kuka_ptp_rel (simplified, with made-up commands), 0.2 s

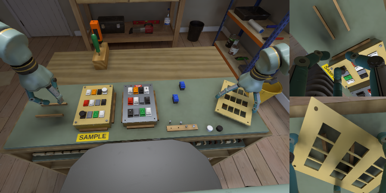R joints 78 69 -89 91 -123 91 29, 475 -472 50, 6 0 -100, -84 54 -5, 142, tips 0 -89 142, 79 44 141, -78 43 142. L joints 98 61 -98 112 -120 106 17, 446 324 149, 0 0 -100, 100 -1 0, 37, tips 0 27 146, 23 -14 147, -23 -14 147. Torso joints 325. Base. Head -4 52. Camera 100 -6 577, 61 -4 -79, -7 -100 0

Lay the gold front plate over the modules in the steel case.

R: PTP_REL {A1 3.92, A2 0.26, A3 0.14, A4 1.51, A5 -0.78, A6 5.39, A7 -1.57}
L: GRIP(37.1)
